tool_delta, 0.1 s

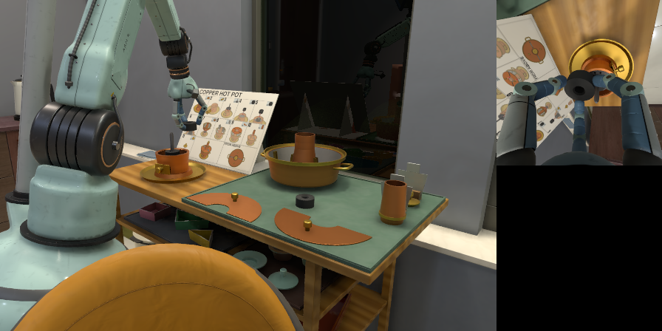R -193 200 1199, 9 97 23, -99 10 -4, 45, tips 0 -30 146, 27 16 146, -25 15 146. Base. Camera 389, 0 28 96, 100 1 0

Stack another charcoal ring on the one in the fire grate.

R466534484500500498485t500508498i489494496m510494497 B500500500
